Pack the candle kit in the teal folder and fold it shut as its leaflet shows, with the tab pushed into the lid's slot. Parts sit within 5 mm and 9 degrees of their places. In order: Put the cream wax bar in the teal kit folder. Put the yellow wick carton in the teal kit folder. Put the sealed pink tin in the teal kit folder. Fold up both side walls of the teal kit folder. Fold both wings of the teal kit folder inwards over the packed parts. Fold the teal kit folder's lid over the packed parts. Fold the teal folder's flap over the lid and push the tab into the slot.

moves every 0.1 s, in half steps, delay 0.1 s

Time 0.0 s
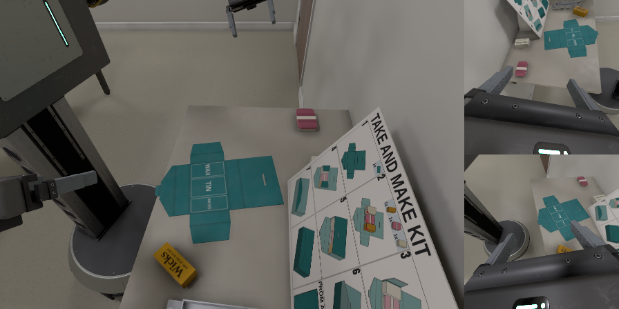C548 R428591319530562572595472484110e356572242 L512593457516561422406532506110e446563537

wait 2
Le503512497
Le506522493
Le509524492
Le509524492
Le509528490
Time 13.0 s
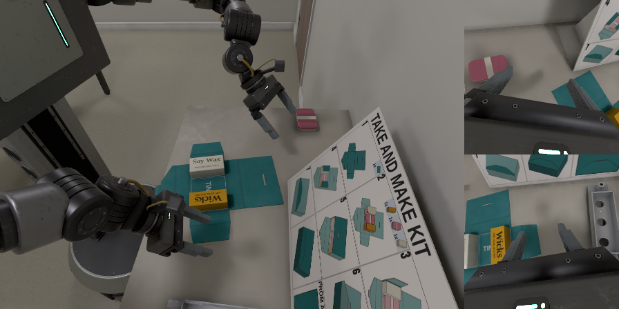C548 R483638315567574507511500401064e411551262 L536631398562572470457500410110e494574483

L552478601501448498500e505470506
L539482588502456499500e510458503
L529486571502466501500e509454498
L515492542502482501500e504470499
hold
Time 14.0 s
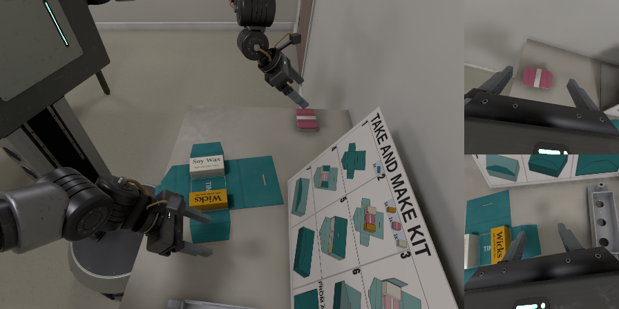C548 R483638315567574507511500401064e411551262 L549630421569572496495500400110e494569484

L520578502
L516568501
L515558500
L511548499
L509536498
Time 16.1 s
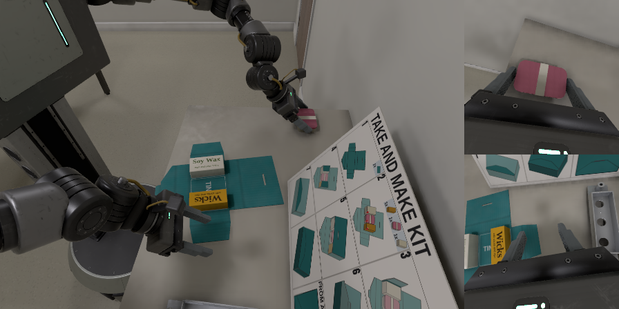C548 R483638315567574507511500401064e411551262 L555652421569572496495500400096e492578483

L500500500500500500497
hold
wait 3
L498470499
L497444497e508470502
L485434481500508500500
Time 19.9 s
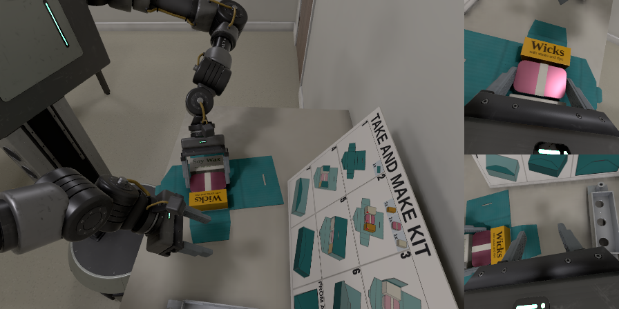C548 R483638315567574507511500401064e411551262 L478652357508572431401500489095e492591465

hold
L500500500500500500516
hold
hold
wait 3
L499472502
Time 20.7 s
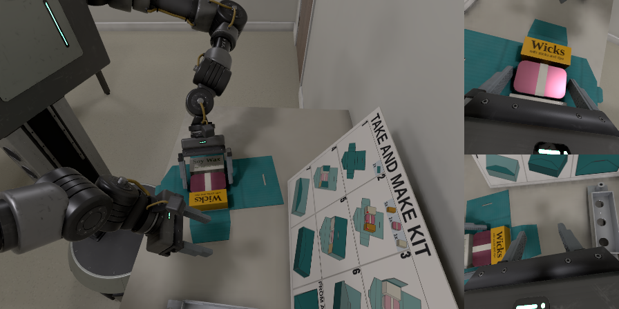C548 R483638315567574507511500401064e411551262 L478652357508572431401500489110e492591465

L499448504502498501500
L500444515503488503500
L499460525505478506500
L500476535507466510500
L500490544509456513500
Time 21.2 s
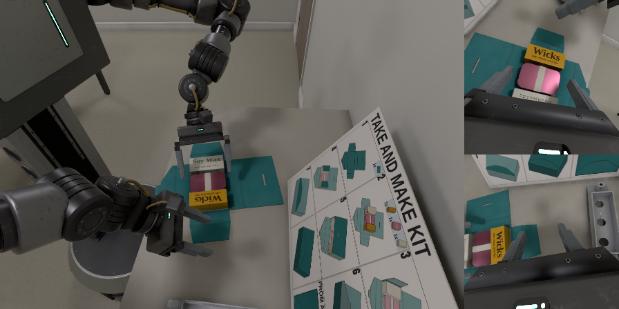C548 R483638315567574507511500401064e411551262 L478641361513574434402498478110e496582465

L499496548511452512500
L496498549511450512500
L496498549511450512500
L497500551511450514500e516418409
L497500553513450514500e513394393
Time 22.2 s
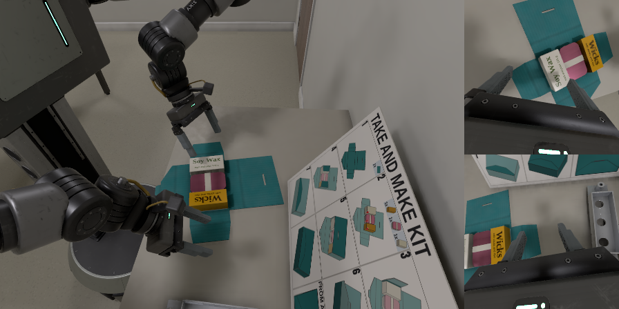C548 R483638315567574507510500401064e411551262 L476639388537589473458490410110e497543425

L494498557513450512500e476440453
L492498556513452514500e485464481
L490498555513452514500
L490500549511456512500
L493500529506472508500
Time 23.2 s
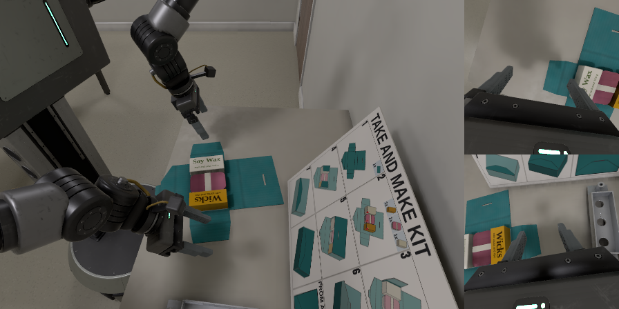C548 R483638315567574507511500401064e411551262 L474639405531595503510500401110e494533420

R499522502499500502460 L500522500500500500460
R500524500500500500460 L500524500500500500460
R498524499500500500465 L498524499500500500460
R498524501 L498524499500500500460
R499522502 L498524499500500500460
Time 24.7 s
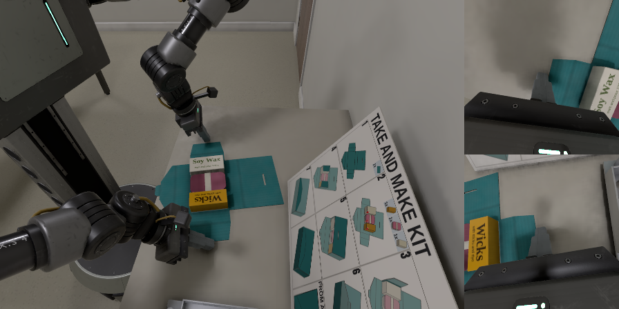C548 R483653317567574506510500401000e411566263 L474654403531595504511501401000e495549418

R500500508 L500500492
R500496506 L502496494
R500492506 L501492496
R500484506 L501486496
R500480508 L499482496
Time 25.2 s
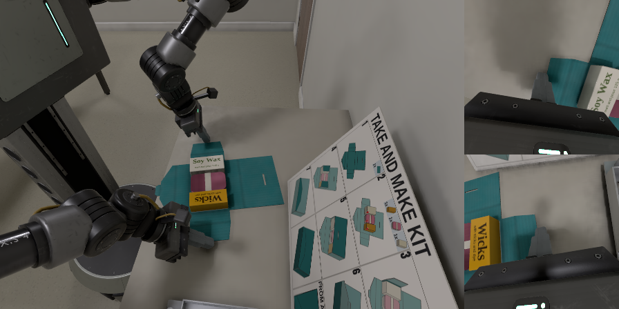C548 R482652317567574506510499400000e411565263 L474653402531595504511501401000e495547417

R500480508 L500480494
R497482510 L500480492
R499480512 L501478488
R498480514 L502480486
R499480518 L503482484
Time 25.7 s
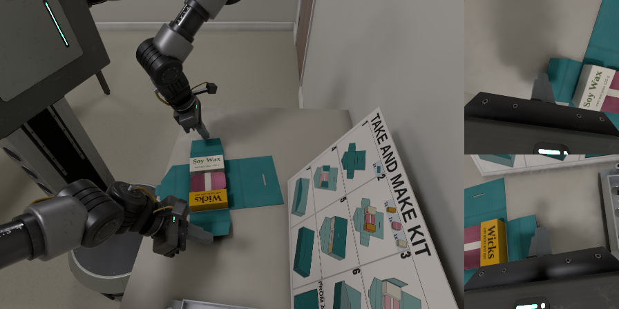C548 R482647318567574506510499400000e412561263 L474648401531595504511501401000e494542417

R498484522 L502484480
R497490524 L502488478
R498496522 L502494478e493488488
R498498520 L502498480
R498502522 L502502478
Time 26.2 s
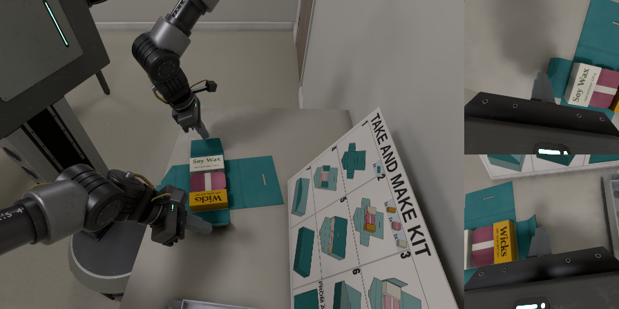C548 R482644323567574506510499400000e415560265 L475645396531595504511501401000e493539415

R498504522 L504502480
R499500518 L504498487
R501478502 L502478501
R501462490 L499462510
R501470490 L497470510
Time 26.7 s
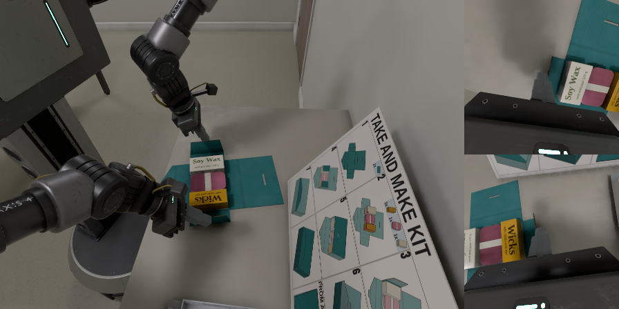C548 R482641326567574507510500401000e416557266 L475642394531595504511500401000e492535415

R499488496 L498488506
hold
hold
R496500505506500502540e497498495 L503504505493502504500
R493498510512500501540e490500493 L505508512488502507500
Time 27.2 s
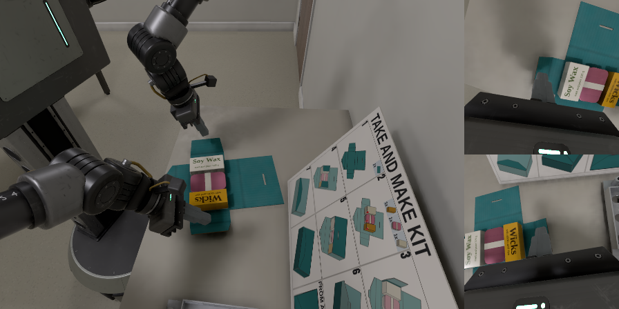C548 R482639325567574507511500401000e415556265 L475640395531595503510500401000e493534418

R490498512514500502540 L509508517485502510500
R490498512514500502540 L510508515483502509500
R491500510516500503540 L508508515483502509500
R491498510516498503540 L508508515485502508500
R491498508514500502540 L508506515485500508500
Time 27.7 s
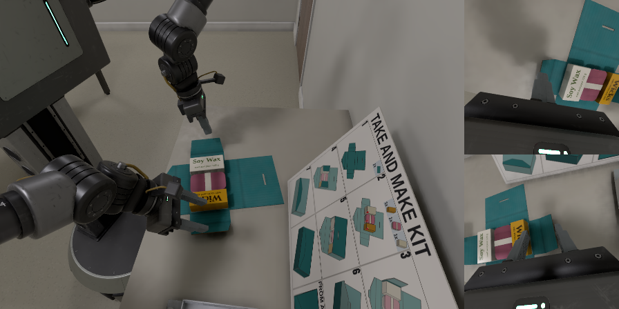C548 R479638328565574517510514401067e411558262 L477642399522597489509486401000e500539441

R491498510514500502536 L508506515483500509500
R493498510514500502500 L508508515483502509500
R493498510514500502500 L510508515485502508500
R493498510514500502500 L508506515485502508500
R491498508512500501500 L507504510488502507500
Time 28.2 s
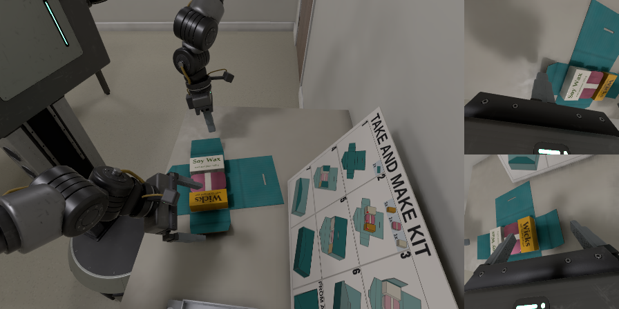C548 R477638330563573527510526404110e407560259 L480644403515596475510473404000e500546466

R494498505508500500500 L502502507493500504500
L501500502
hold
hold
R499514502 L499514498
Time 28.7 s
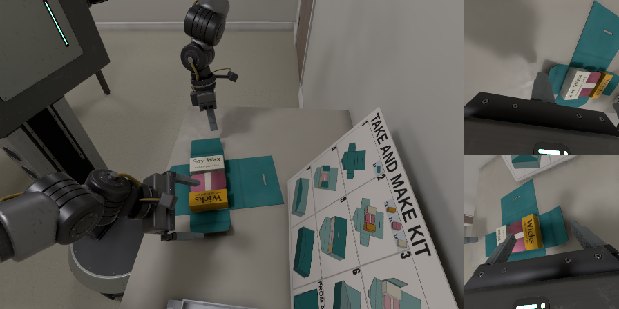C548 R476638331563571530510531405110e405561258 L480644404512595470510469405000e499548472

R498528506 L500528494e504518487
R498536506 L500534492
R498532506 L500532492
R497522512 L501522488
R497510518 L501508484
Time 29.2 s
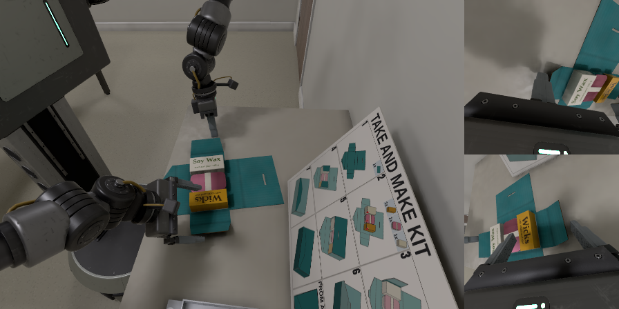C548 R476645332563572530510531405110e406568259 L481651402512595471510470405000e500554469

R496498520 L501498482
R497492518 L501494484
R498498522 L502496478
R498506529e520502516 L502504473
R498508529 L502510471
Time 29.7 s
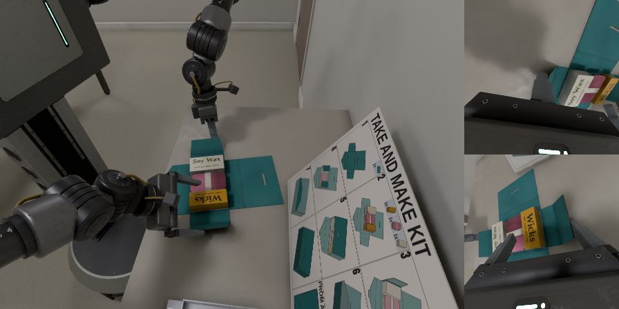C548 R475645338563571530510531405110e410569262 L481651397512595470510469405000e501553463

R496506528 L504508474
R495496524 L502496478
R496484522 L502486478
R499480525500498500500 L503482476502500501500
R498480529498498501500 L504478472502500501500
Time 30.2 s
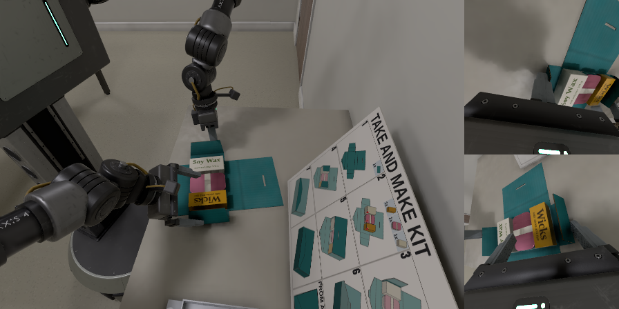C548 R475644344563572529510530405110e414567266 L482650391512595471510470405000e502552456

R498486529494500500500 L504482472506500500500
R498492527492500498500 L504486474508500500500
R497496524492500500500 L502490478508500500500
R497500518492500500500 L501494484508500500500
R499500510
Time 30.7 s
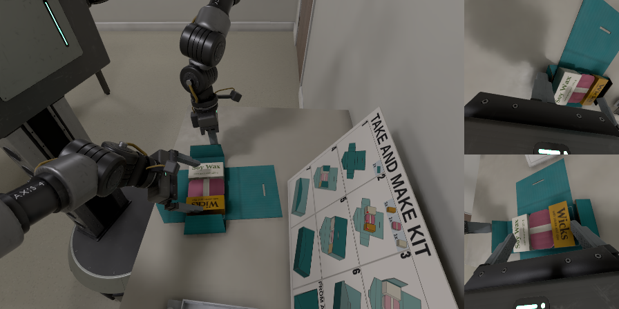C548 R474641351563573525510524404110e422564274 L482647384511597477510476404000e501547445

hold
hold
hold
hold
hold
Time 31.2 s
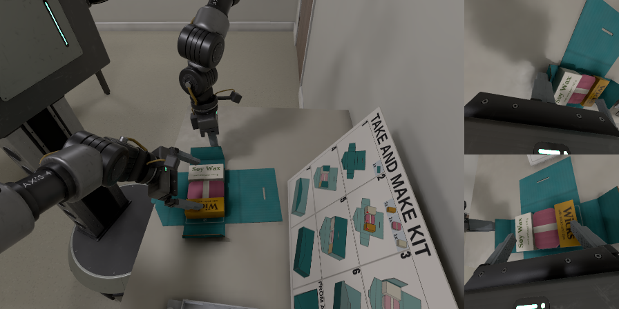C548 R474641351564573524510523403110e423564274 L482647384511597478510477403000e501547444

R500480500 L500482523e499480516
R500458500 L498462543
R499450502 L497442539
R499458502 L498440520
R500474500 L500460506
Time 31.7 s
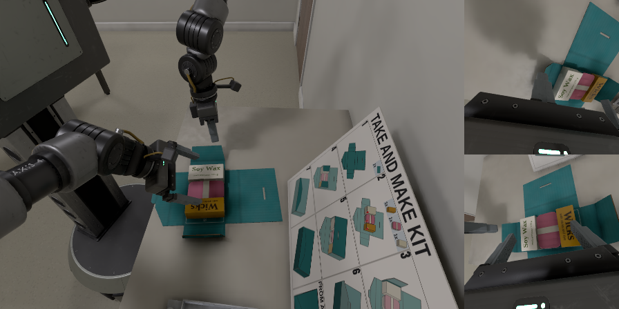C548 R474634352564573524510523403110e424556275 L482638391511597478510477403000e501538452

hold
hold
hold
hold
hold
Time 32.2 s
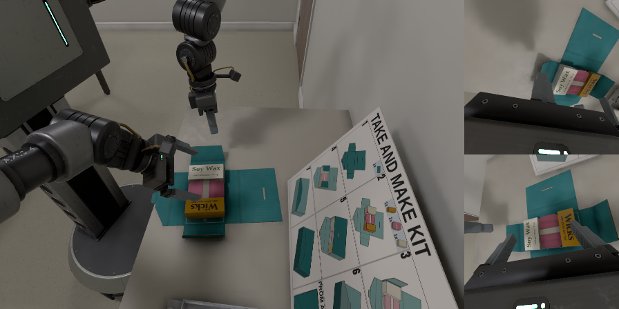C548 R474632351563573524510523403110e424555275 L482635391511597478510477403000e500536452

R502502494496482499500e482500482 L499500483498520491540
R505504491492462498500 L499502468494538484540
R506504487493454496500 L497502462493546481540
R504504487493454496500 L495502459492546479540e502514486
R505502489493454496500 L497500462492546479540e501514488
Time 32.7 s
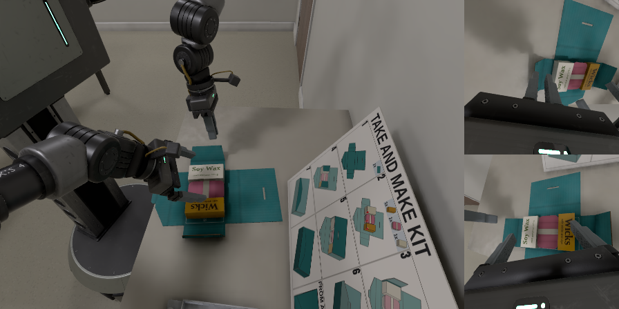C548 R475633349557574536535518408110e417556267 L482635385515595471482474405028e501539449

R505502489492454498500 L496502463491546481540e502518494
R503504488492454498500 L496502463491546481540
R503506488492456498500 L496502463491544481540
R502506486493456496500 L496500463492546479532
R502504486493454496500 L496500463492546479500
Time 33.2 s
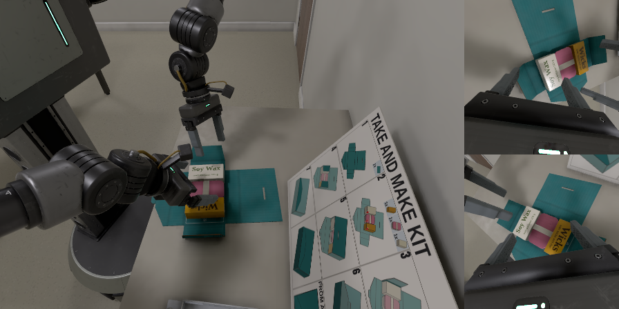C548 R476634346541576551570510429110e415554265 L481636374517589457441475424100e501544449

R504504487492454498500 L494502463491546481500
R504506487490456497500 L494502463491544481500
R502506486490456497500 L494502465491544481500
R503504484492456498500e524474526 L494500463491546481500e501522511
R503506482492456498500 L492500462492546479500e503520505
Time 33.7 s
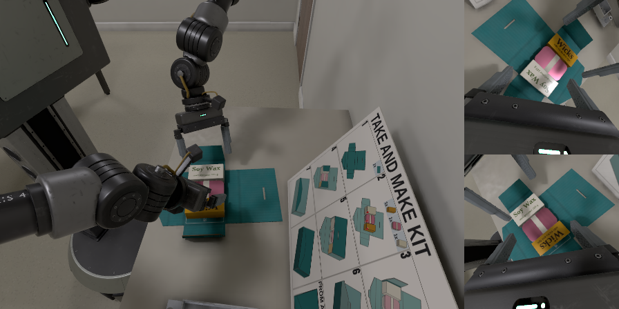C548 R477635343520579558593504463110e419549269 L479636365512582445411484457110e502552452

R503506482492456498500 L492502464492546479500e501522504
R503504484492456498500 L491502466491546481500e499520504
R502504486492458498500 L494500469492542483500
R501504490494474498500 L495502482495526488500
hold
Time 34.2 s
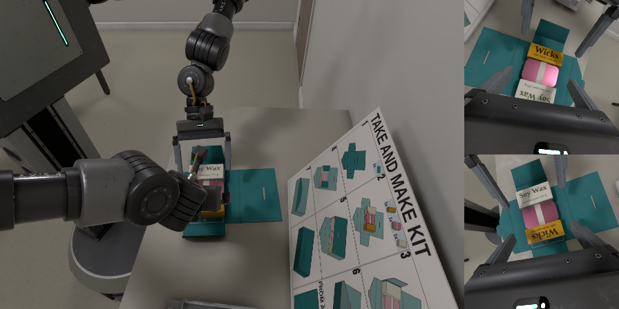C548 R477636338499583556600500502110e426544278 L477636356502577436400499496110e502556451

hold
L498498499
hold
hold
R501518511 L498514520506500502500
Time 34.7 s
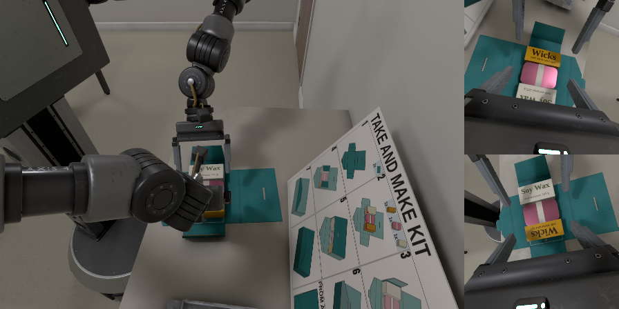C548 R477636338498583556600500503110e426544278 L477636355502577436400500497110e502556451

R501536519500498500500 L497530539512500501500
R501546519 L498540541512500501500
R501544511 L499544531510500501500
R498540506 L499544518
R499534502 L498540506
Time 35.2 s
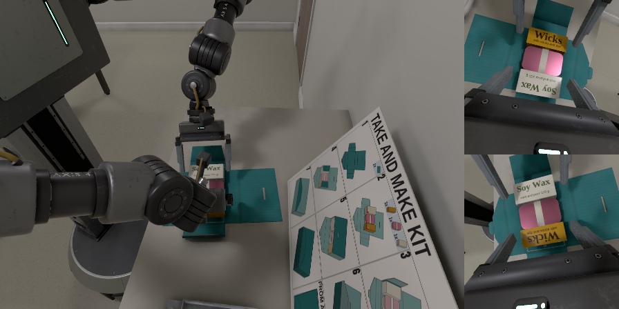C548 R478646342497583556600500504110e429552282 L477645363501582442400500497110e501560454

R500528500 L500534500
R500522500 L500526500
R500514500 L499514502
L500504500
hold
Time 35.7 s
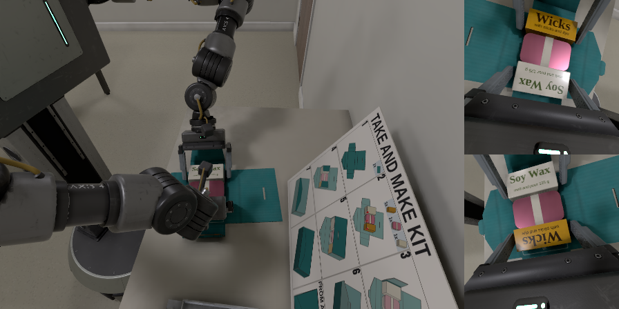C548 R478652342498583556600500504110e430555283 L477652364501582443400500497110e501565454

hold
R500500500500500500497 L498500499500500500497
hold
hold
R498500499500500500497 L500498500501500498497
hold
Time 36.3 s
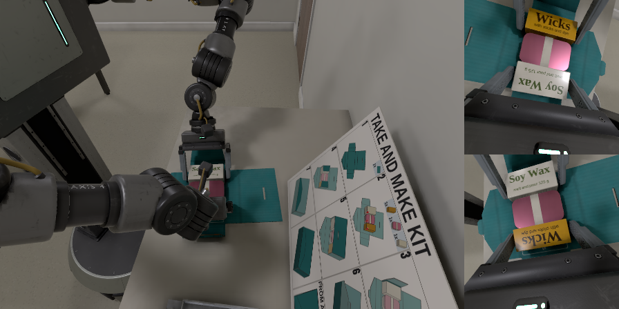C548 R478652342498583556600500504104e430555283 L477652364502582443400500497105e501565454

R500498500500500500497 L500500500500500500497
hold
R500500500500500500497 L500500500500500500497
hold
R500500500500500500497 L500498500500500500497
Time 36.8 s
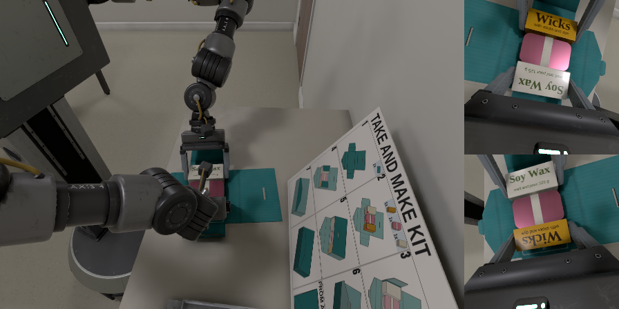C548 R477652342498583556600500504098e430555282 L477652364502582443400500497099e501565454

hold
R500500500500500500497 L500500500500500500497
hold
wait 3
R500498500
R499496498
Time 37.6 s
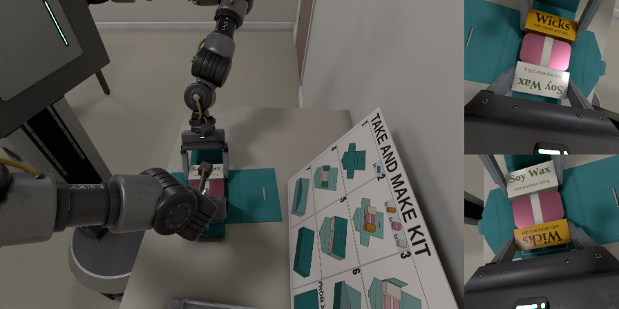C548 R478652342498583556600500504094e430555283 L477652364502582443400500497095e501565454

R498496491
R500498485
R500502485 L500498500
R500504487
L501498498
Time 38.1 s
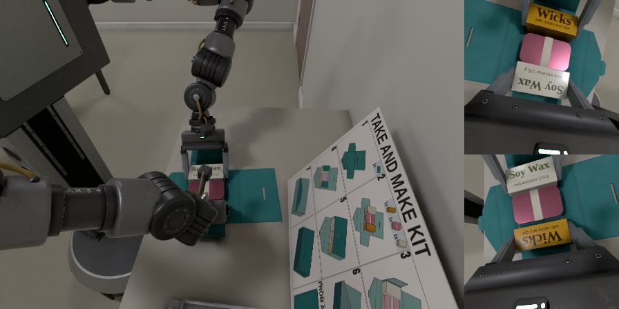C548 R477652339498583556600500504094e429555281 L477652364502582443400500497095e501565454

L500498494
L501498490
L499498489
L500498494
hold
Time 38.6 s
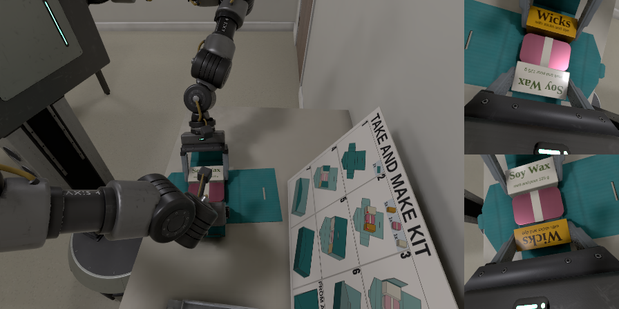C548 R477652338498583556600500504094e429555281 L477652362502582443400500497095e501565452

L501498504
L500498506e501492502
Re497512495 L498500506
L499502502
hold
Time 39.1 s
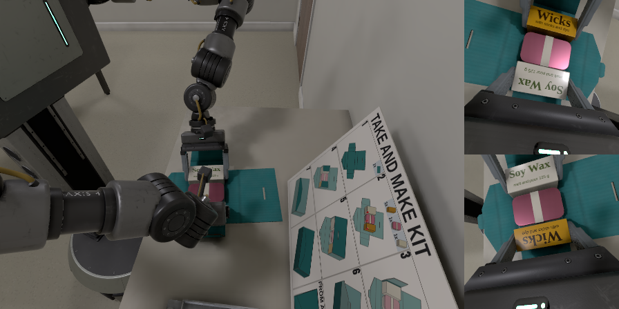C548 R477652338498583556600500504094e428557280 L477652363502582443400500497095e501564452

hold
hold
R500500500500500500516 L499500502500500500515
hold
hold
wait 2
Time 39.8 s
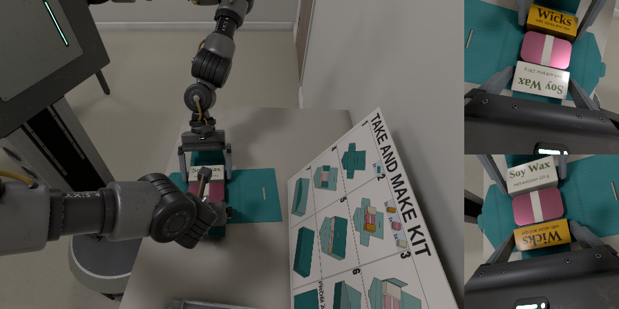C548 R477652338498583556600500504110e428557280 L477652363502582443400500497110e501564452

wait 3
R500470500 L500472500
R500442500500502500500 L500446500
R500436494502508501500 L498438506499492502500
R499448489504518501500 L496448513498484506500
R502460486507534504500 L500460515499470512500
